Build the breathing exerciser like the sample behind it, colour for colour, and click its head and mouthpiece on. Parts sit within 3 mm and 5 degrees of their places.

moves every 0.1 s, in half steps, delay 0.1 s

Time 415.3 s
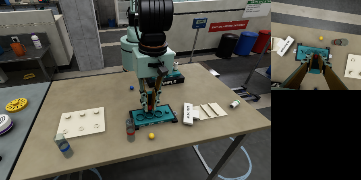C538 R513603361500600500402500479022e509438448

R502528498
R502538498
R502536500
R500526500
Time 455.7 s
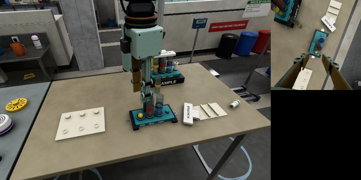C538 R504583361500600500541500409060e503430458

R534480572502466500500
R539488578502464500500
R541494584502462500500
R541496588502462500500
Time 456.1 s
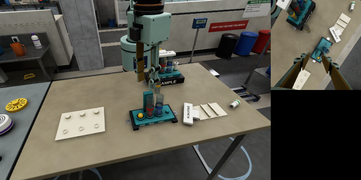C538 R510578374500600499561499421060e507422469

R541504584504462500500
R541508584504462500500
R541512582504462498500
R539514580504464498500
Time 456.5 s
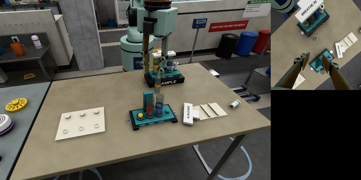C538 R519578393499600498581500441060e511414481

R534520570504466498500
R527524559504470500500
R518524537504478500500
R511520519504486498500
